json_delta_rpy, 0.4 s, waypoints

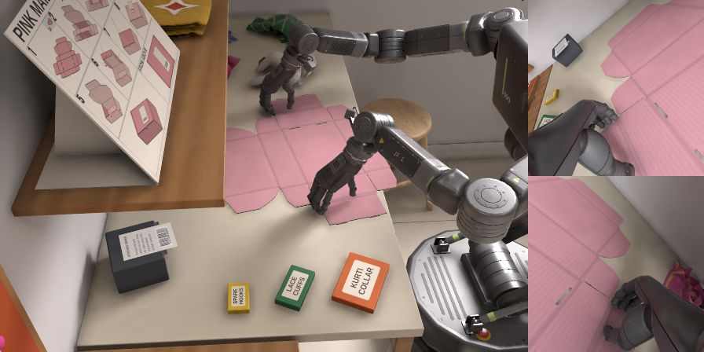R 660 -275 819, -17 -3 -99, 97 18 -17, 35, tips 15 22 124, 21 72 125, 4 72 125, -12 72 122, -28 74 109. L 565 129 822, -16 -3 -99, -97 -18 17, 76, tips 15 -2 125, 21 -92 125, 4 -92 125, -12 -93 122, -28 -94 108. Base. Camera 784 1086 1750, -4 -75 -66, -100 7 -2

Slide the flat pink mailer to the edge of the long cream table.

{"right": {"position": {"x": -46.2, "y": 21.6, "z": -1.5}, "rotation": {"roll": 0.0, "pitch": 0.3, "yaw": -3.0}, "thumb": {"thumb_x": 0.5, "thumb_y": -0.4, "thumb_z": 0.4}, "index": {"index_x": 0.2, "index_y": -0.2, "index_z": 0.0}, "middle": {"middle_x": 0.0, "middle_y": 0.2, "middle_z": 0.1}, "ring": {"ring_x": 0.0, "ring_y": -0.3, "ring_z": 0.0}, "little": {"little_x": 0.1, "little_y": -0.2, "little_z": 0.0}}, "left": {"position": {"x": -24.4, "y": 26.8, "z": -2.0}, "rotation": {"roll": 0.2, "pitch": 0.7, "yaw": -3.1}, "grip": 0.78, "thumb": {"thumb_x": 0.2, "thumb_y": 0.0, "thumb_z": 0.0}, "index": {"index_x": 0.0, "index_y": 0.3, "index_z": 0.1}, "middle": {"middle_x": -0.3, "middle_y": 0.4, "middle_z": 0.3}, "ring": {"ring_x": 0.0, "ring_y": 0.2, "ring_z": 0.0}, "little": {"little_x": 0.0, "little_y": 0.0, "little_z": 0.1}}}
